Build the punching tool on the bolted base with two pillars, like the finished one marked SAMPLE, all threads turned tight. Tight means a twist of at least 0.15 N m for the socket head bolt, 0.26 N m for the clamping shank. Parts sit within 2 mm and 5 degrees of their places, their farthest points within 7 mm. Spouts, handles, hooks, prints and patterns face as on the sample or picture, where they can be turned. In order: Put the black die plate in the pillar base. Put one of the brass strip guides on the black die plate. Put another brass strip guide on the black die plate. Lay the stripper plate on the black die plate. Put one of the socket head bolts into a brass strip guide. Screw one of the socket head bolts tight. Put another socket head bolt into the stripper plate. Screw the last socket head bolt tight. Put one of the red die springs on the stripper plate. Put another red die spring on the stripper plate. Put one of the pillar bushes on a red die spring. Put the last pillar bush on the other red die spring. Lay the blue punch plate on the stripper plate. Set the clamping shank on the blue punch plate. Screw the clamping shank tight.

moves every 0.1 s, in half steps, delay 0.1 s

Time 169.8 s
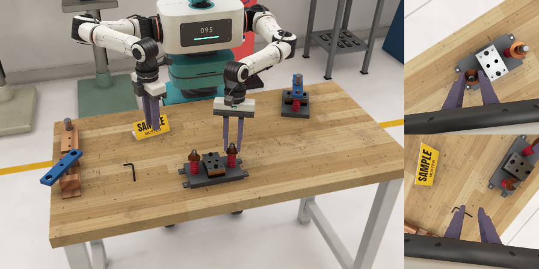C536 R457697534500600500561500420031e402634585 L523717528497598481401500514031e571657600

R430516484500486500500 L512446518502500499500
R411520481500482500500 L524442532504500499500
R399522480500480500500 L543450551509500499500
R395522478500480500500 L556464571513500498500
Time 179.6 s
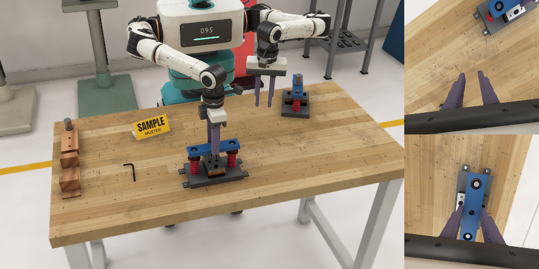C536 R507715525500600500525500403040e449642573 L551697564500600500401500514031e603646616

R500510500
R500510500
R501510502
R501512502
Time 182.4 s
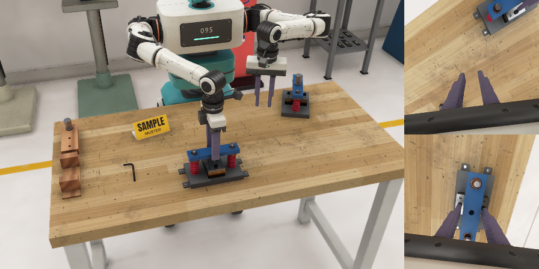C536 R507719525500600500525500403050e449644573 L551697564500600500401500514031e603646616

R495466503
R487448506500496500500
R464444514498488501500
R440454525500478500495
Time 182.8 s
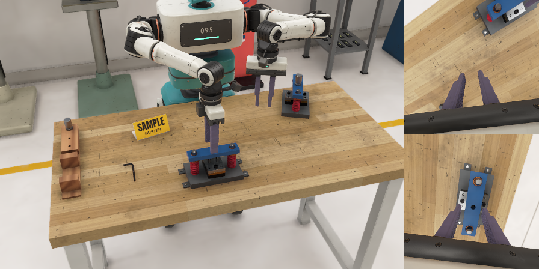C536 R505712525500600500526500404050e447641573 L551697564500600500401500514031e603646616

R416474533500472500500
R404492539501466502500
R399502542501464502500
R396504542503464501500
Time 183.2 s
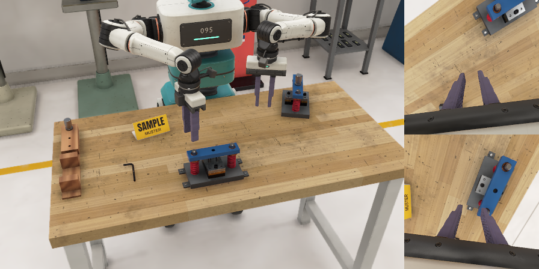C536 R486706533500600499548499412045e427635576 L551697564500600500401500514031e603646616

R394506543503464501500
R394506543501464502500
R395506544501464502500e403512549
R396506542501464502500e407516556
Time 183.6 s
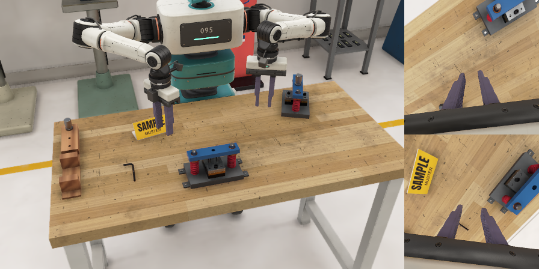C536 R463707542500600499570499429045e403637583 L551697564500600500401500514031e603646616

R396506542503464501500e412524560
R396506542501464502500
R396504542501464502500
R395506544501464502500
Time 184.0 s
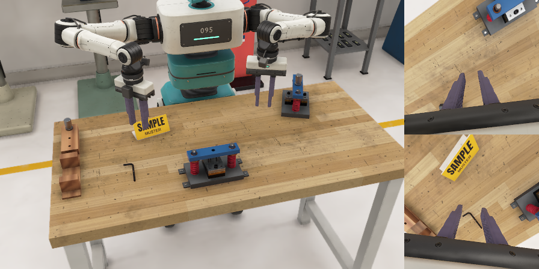C536 R441708552500600499587499451045e383642597 L551697564500600500401500514031e603646616

R397506543501464502500
R396506542501464502500
R395504540501464502500
R394504543501464502500
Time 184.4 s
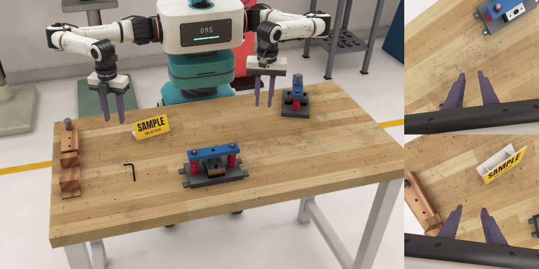C536 R418709561501600499597499476045e369653614 L551697564500600500401500514031e603646616

R396504542501464502500
R396506542501464502500
R396506542501464502500e490558569
R396506542501464502500e495546563
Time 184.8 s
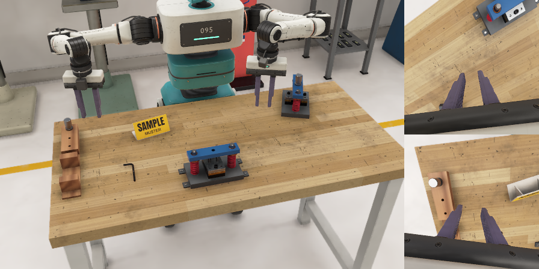C536 R396710570501600499600499503045e362666632 L551697564500600500401500514031e603646616

R399508539501466502500e497526564
R404512539502468503500e497504564
R424518530501474504500e498494549
R448524519499482503500e500490536
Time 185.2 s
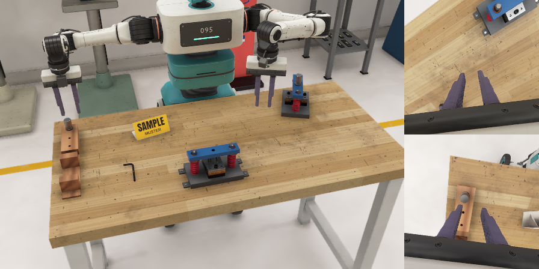C536 R375713579501600500596499528045e361673647 L551697564500600500401500514031e603646616

R474520507e500488522
R489512502e500490507
R498506501501498502500e499494503
R500502500
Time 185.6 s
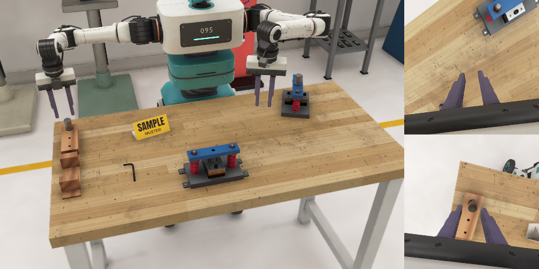C536 R370716581500600500594500533045e361671653 L551697564500600500401500514031e603646616

R502500499500500500500
hold
R500502500
R502512499
R504524499
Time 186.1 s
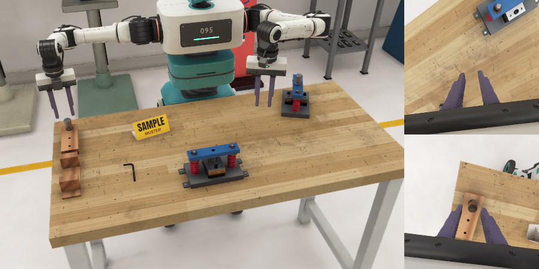C536 R370717581500600500594500534045e361670653 L551697564500600500401500514031e603646616

R503536501e500490514
R503542501e500488514
R501534502
R500522500
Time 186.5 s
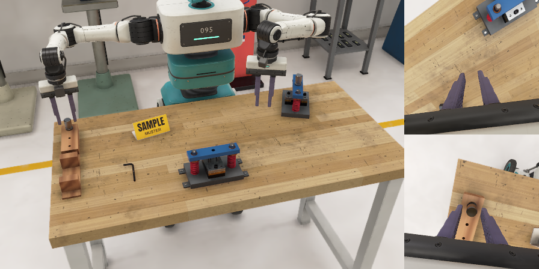C536 R371725581500600500594500534045e361669655 L551697564500600500401500514031e603646616

R500510500
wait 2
R500500500500500500460
R500500500500500500460
R500500500500500500460
